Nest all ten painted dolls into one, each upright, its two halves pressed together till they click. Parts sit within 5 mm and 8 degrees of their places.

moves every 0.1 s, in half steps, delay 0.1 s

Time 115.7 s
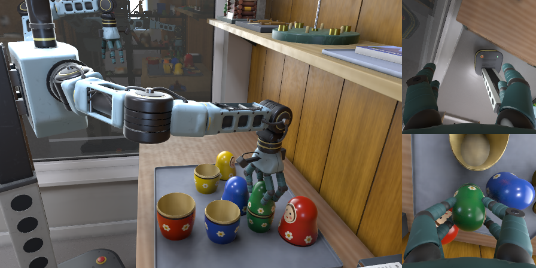C524 R544617416500600500456500590041t519471630i519529631m481529631r481471631e475551385 L403562588500600500558500418112t519566631i519434631m481434631r481566631e328518581

R497516500i502478493m502478493r502523493
R499520499i502478493m502478493r502523493
R499518499i502478493m502478493r502523493
R499518499
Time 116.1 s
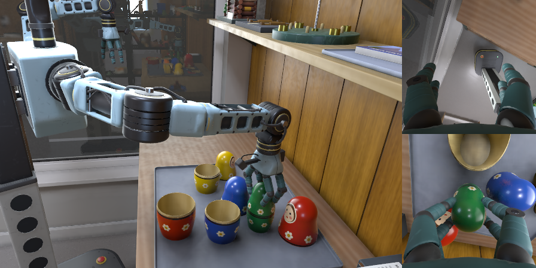C524 R544618416501600500456500590040t519471630i519528631m481529630r481470631e475551385 L402562589500600500558500418112t519566631i519434631m481434631r481566631e328518581

Rt500515496i500477493m500477493r500525493
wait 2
R499510499
R499504499
R499502499
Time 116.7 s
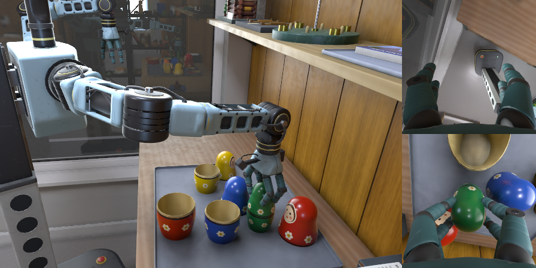C524 R544618416501600500456500590040t520471630i519528630m481528630r481470631e475551385 L403562589500600500558500418112t519566631i519434631m481434631r481566631e328518581

hold
R499502499
R498500496
R497490483
R496476466
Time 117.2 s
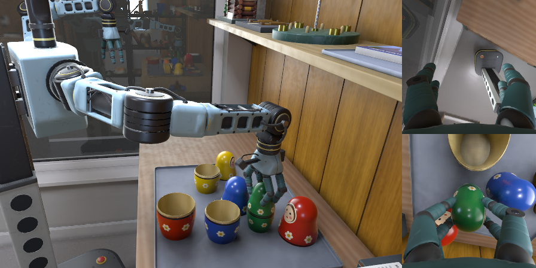C524 R544618415500600500456500590040t520472630i519528630m481528630r481470631e474552385 L403562589500600500558500418112t519566631i519434631m481434631r481566631e328518581

R491458442
R485442426
R476430412
R469424408
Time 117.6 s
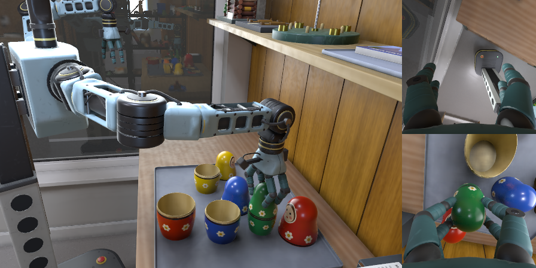C524 R543611405500600500456500590040t520472630i519528630m481528630r481470631e469552379 L403562588500600500558500418112t519566631i519434631m481434631r481566631e328518581

R460424416
R450428437e457518470
R438436475e457524473
R428444512
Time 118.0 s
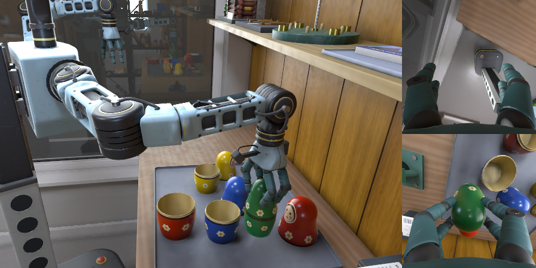C524 R535598392501600500456500590040t520472630i519528630m481528630r481470631e461555373 L403562588500600500558500418112t519566631i519434631m481434631r481566631e328518581

R427456552
R429468582
R436482607
R440494620
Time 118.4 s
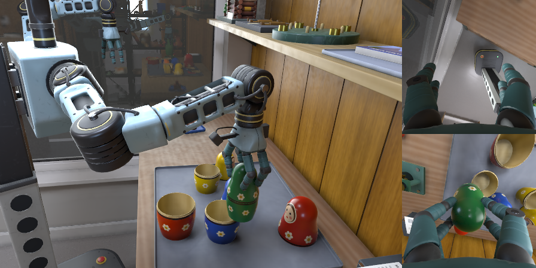C524 R524591401501600500457501590040t520472630i519528630m481528630r481470631e456557371 L403562588500600500558500418112t519566631i519434631m481434631r481566631e328518581

R448502629
R452508633
R457512637
R461516639
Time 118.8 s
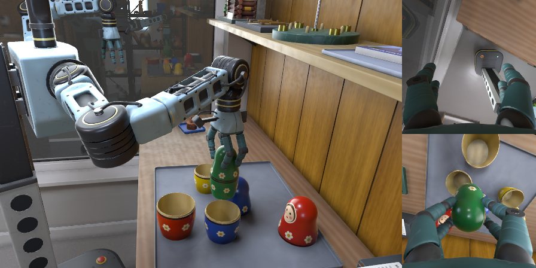C524 R516592420501600499457501590040t520472630i519528630m481528630r481470631e459555373 L403562589500600500558500418112t519566631i519434631m481434631r481566631e328518581

R466518636
R470518628
R476518617
R479518601e550470558
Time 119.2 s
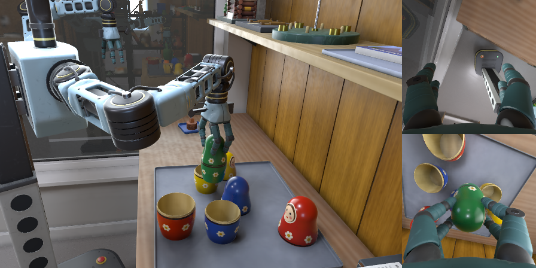C524 R511595443501600499457501590040t520472630i519528630m481528630r481470631e470550380 L403562589500600500558500418112t519566631i519434631m481434631r481566631e328518581

R483514580
R488508557
R491502533
hold
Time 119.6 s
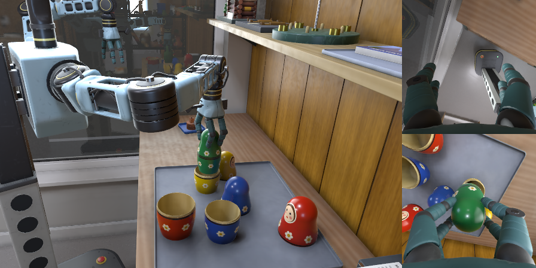C524 R509598459500600499456501590040t520472630i519528630m481528630r481470631e478546389 L403562589500600500558500418112t519566631i519434631m481434631r481566631e328518580

hold
hold
hold
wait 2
R496516499
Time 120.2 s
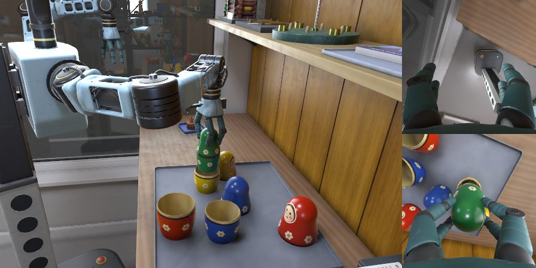C524 R508598461500600500456500590040t520472630i519528630m481528630r481470631e478545390 L403562589500600500558500418112t519566631i519434631m481434631r481566631e328518580

R496536499
R496564499
R496580499
R497578497
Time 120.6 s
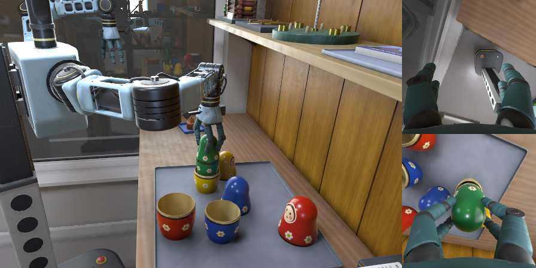C524 R508605461500600500456500590040t520472630i519528630m481528630r481470631e479547390 L403562589500600500558500418112t519566631i519434631m481434631r481566631e328518580

R499566499
R499546499
R497530500
hold
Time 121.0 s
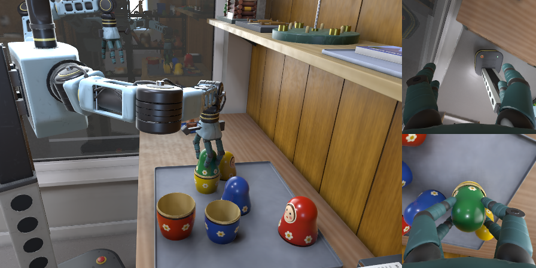C524 R508617460500600500456500590040t520472630i519528630m481528630r481470631e479549391 L403562589500600500558500418112t519566631i519434631m481434631r481566631e328518580

hold
R499506499
hold
hold
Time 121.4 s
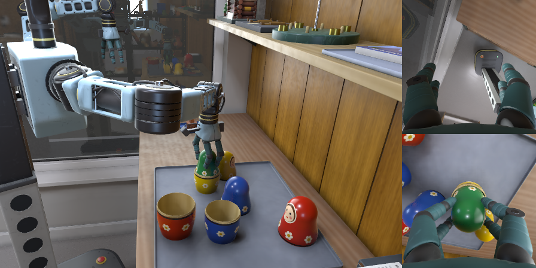C524 R508617460501600500456500590040t520472630i519528630m481528630r481470631e479549391 L403562589500600500558500418112t519566631i519434631m481434631r481566631e328518581

Rt499511497i500483495m500482495r500519495
Rt500504499i500494499m500494499r500507499
R500504500t500499500i500501500m500501500r500499500
R500500500t500497500i500503500m500503500r500497500
R499486499t500496500i500505500m500505500r500496500
R499468499t499488500i500514500m500513500r500488500
R501442501t499486500
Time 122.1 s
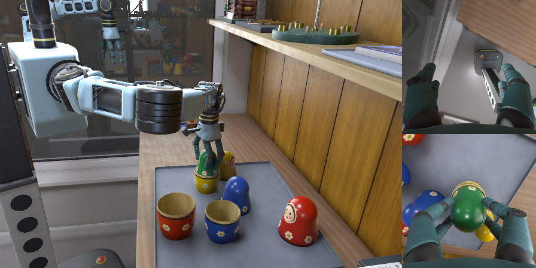C524 R508616461500600500456500590049t520467630i519532630m481532630r481466631e479549390 L403562589500600500558500418112t519566631i519434631m481434631r481566631e328518580

R506426511t499492500i500508500r500493500
R527430536t499498500m500503500r500498500e523468537
R545454561t500501501
R559496577t500501501
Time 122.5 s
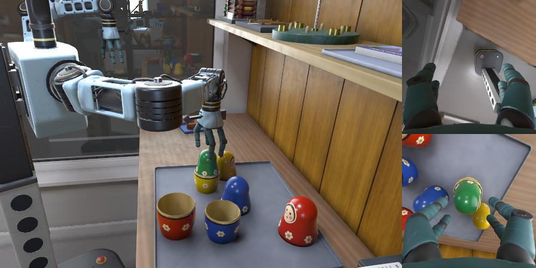C524 R510606463500600500456500590069t519456630i519542631m481542630r481457631e480547392 L403562588500600500558500418112t519566631i519434631m481434631r481566631e328518580

R559536580
R553558569
R543562557
R531550540
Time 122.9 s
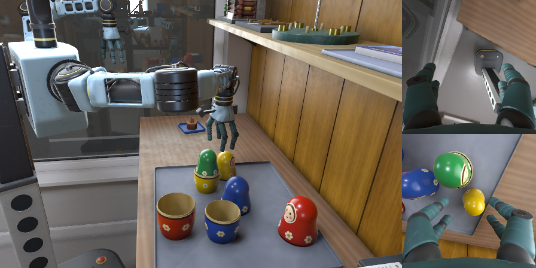C524 R520609476499600499456500590068t519457631i519542631m481542630r481457631e488544408 L403562589500600500558500418112t519566631i519434631m481434631r481566631e328518580

R521538528
R510522515
Ri500500501
hold
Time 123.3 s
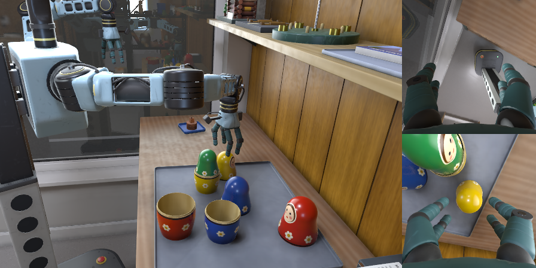C524 R525616482500600500456500590068t519457631i519542631m481542630r481457631e491546416 L403562589500600500558500418112t519566631i519434631m481434631r481566631e327518580

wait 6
R500500497
hold
hold
hold
R497512497
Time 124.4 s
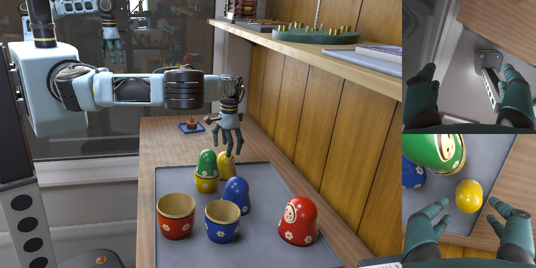C524 R525617482500600500456500590068t519457631i519542631m481542630r481457631e491547415 L403562589500600500558500418112t519566631i519434631m481434631r481566631e328518580

R498524496
R498542496
R499554499
R499556499e503512514
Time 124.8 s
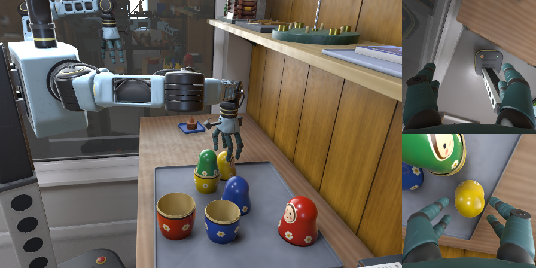C524 R525623482500600500456500590068t519457631i519542631m481542630r481457631e491549416 L403562589500600500558500418112t519566631i519434631m481434631r481566631e328518580

R499550499e503510514
R499534499e503510511
R497522500
hold
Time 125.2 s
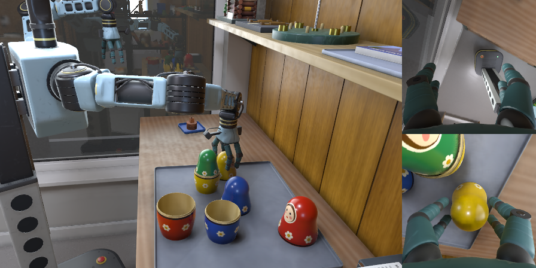C524 R525630482500600500456500590068t519457631i519542631m481542630r481457631e491551418 L403562589500600500558500418112t519566631i519434631m481434631r481566631e327518581

hold
hold
Rt500506500i500495500m500493501r500506500
Rt500502500i500498500m500496501r500504500
Rt500509499i500486498m500485499r500515499
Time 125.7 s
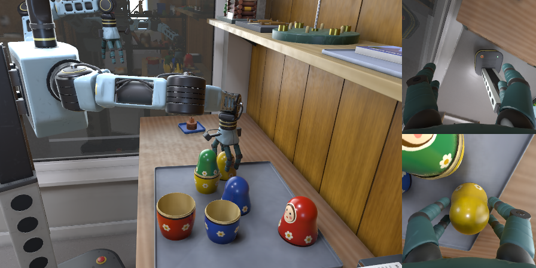C524 R525631482500600500456500590063t519461631i519540631m481538631r481460631e491551418 L403562589500600500558500418112t519566631i519434631m481434631r481566631e328518581

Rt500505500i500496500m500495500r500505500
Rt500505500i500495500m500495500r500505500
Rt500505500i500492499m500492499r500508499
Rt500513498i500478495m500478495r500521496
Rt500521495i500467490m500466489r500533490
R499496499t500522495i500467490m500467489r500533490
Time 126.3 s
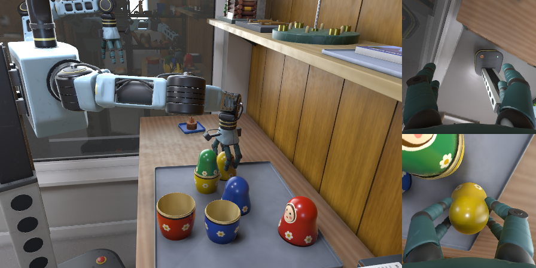C524 R525631482500600500456500590052t519465631i519534631m481533631r481466631e491551418 L403562589500600500558500418112t519566631i519434631m481434631r481566631e328518581

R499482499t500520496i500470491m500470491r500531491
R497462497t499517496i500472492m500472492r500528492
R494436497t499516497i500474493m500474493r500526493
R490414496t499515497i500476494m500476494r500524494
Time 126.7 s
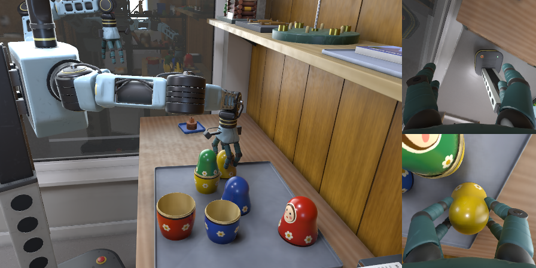C524 R525627482500600500456500590050t519466631i519533631m481532631r481467631e491549416 L403562589500600500558500418112t519566631i519434631m481434631r481566631e327518581

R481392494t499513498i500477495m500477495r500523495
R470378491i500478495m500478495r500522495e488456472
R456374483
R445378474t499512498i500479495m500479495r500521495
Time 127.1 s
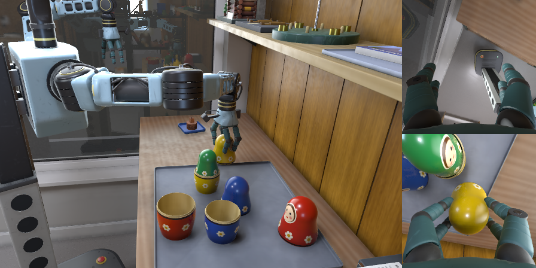C524 R522608481501600500456500590050t519466631i519533631m481532631r481467631e489542411 L403562589500600500558500418112t519566631i519434631m481434631r481566631e328518580

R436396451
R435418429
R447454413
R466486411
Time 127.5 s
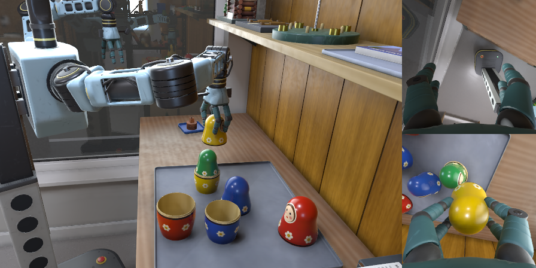C524 R512592474501600501456500590050t519466631i519533631m481532631r481467631e485540402 L403562589500600500558500418112t519566631i519434631m481434631r481566631e328518581

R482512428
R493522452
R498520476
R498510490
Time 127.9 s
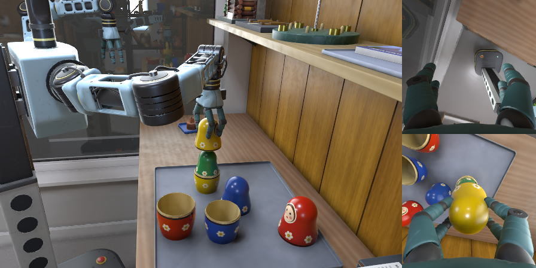C524 R508592461501600500456500590050t519466631i519533631m481532631r481467631e479545390 L403562588500600500558500418112t519566631i519434631m481434631r481566631e328518581

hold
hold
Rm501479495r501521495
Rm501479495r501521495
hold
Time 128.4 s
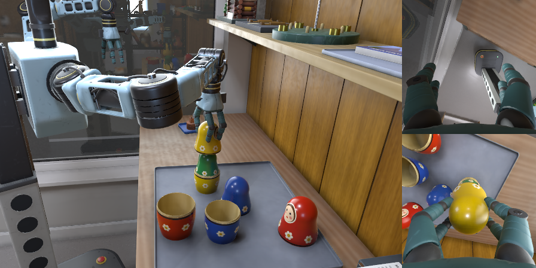C524 R508593460500600500456500590050t519466631i519533631m481532631r481467631e478545390 L403562589500600500558500418112t519566631i519434631m481434631r481566631e328518580

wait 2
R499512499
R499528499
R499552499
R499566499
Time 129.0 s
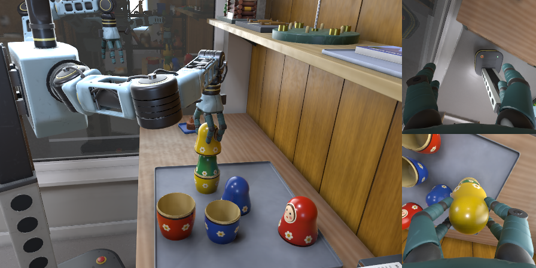C524 R508595460500600500456500590050t519466631i519533631m481532631r481467631e478545390 L403562589500600500558500418112t519566631i519434631m481434631r481566631e328518580

R497572497
R497568497
R497554497e500504500
R499540499
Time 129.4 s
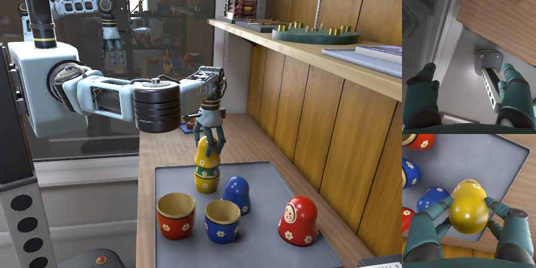C524 R508609460500600500456500590050t519466631i519533631m481532631r481467631e479548390 L403562589500600500558500418112t519566631i519434631m481434631r481566631e328518581

R497528500
R497520500
R499516499i501479495m501479495r501521495
R499516499i501479495m501479495r501521495
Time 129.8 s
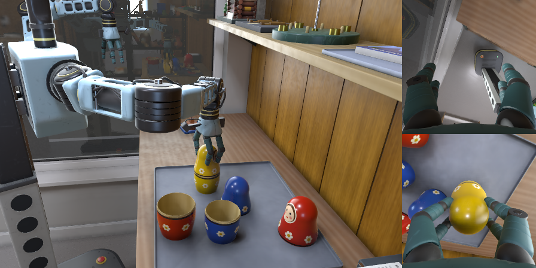C524 R508614460500600500456500590050t519466631i519533631m481532631r481467631e479548390 L403562589500600500558500418112t519566631i519434631m481434631r481566631e328518581

R499520499i501479495m501479495r501521495
R499524499i501479496m501479495r501521495
hold
hold
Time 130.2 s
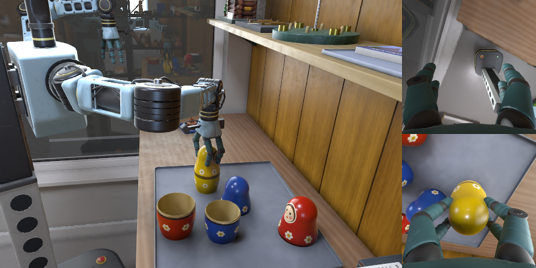C524 R508615461501600500456500590050t519466630i519532630m481532631r481466631e479549391 L402562589500600500558500418112t519566631i519434631m481434631r481566631e328518581

hold
R498512496
R498504496
R500502497
hold
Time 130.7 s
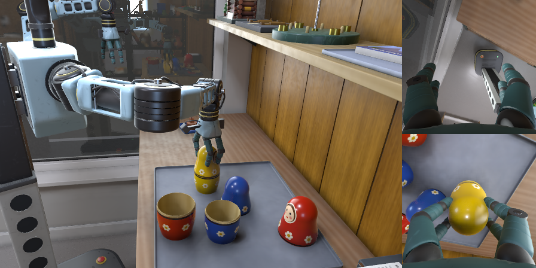C524 R508614461501600500456500590050t519466630i519533631m481532631r481466631e479549391 L403562589500600500558500418112t519566631i519434631m481434631r481566631e328518581

hold
R498500496
R498486496
R500468494
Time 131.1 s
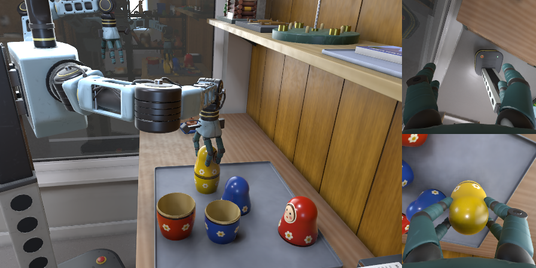C524 R508614460500600500456500590050t519466630i519533631m481532631r481466631e479549390 L403562589500600500558500418112t519566631i519434631m481434631r481566631e328518581

R500438489
R499416480
R504400460
R508398439
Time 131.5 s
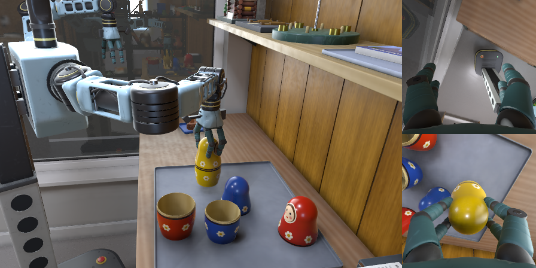C524 R508604458500600500456500590050t519466630i519533631m481532631r481466631e477548389 L403562589500600500558500418112t519566631i519434631m481434631r481566631e328518581

R514412412
R518432393
R520458379
R521478372
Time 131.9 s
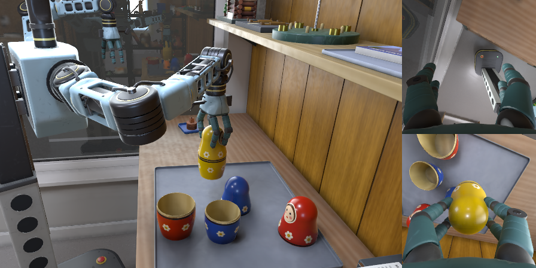C524 R512589440500600501456500590050t519466630i519533631m481532631r481466631e468551379 L403562589500600500558500418112t519566631i519434631m481434631r481566631e328518581

R521496369e442536460
R522508370e444542464
R519516383e452536472
R515520399
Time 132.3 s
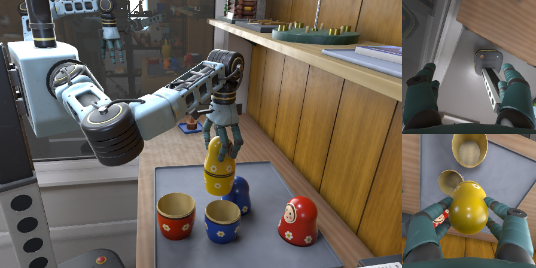C524 R516589418500600501456499590050t519466630i519533631m481532631r481466631e458557372 L403562588500600500558500418112t519566631i519434631m481434631r481566631e328518581

R510518422
R508514445
R502508469
R500502486
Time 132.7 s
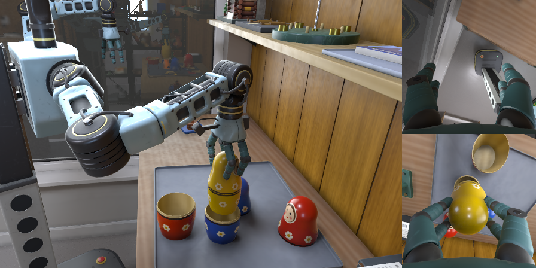C524 R517592407500600500456500590050t519466630i519533631m481532631r481466631e454560370 L403562588500600500558500418112t519566631i519434631m481434631r481566631e328518581

hold
hold
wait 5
R497496503
hold
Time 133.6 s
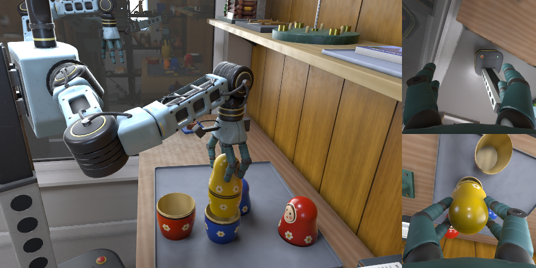C524 R517593407500600500456500590050t519466630i519533631m481532631r481466631e454560370 L403562588500600500558500418112t519566631i519434631m481434631r481566631e328518581

hold
R497498500
hold
hold
R494516500
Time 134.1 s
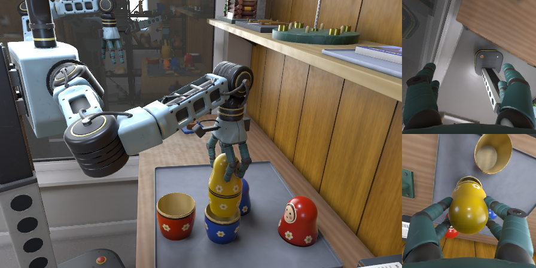C524 R517593407500600500456500590050t519466630i519533631m481532631r481466631e454560370 L403562588500600500558500418112t519566631i519434631m481434631r481566631e328518581

R494538500
R494566500
R494584500
R497582500e486512495
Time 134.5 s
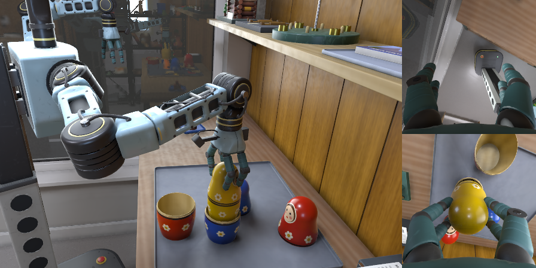C524 R517603407500600500456500590050t519466630i519533631m481532631r481466631e452560369 L403562588500600500558500418112t519566631i519434631m481434631r481566631e328518581

R497570500
R497548500i500479495
R497532500
hold
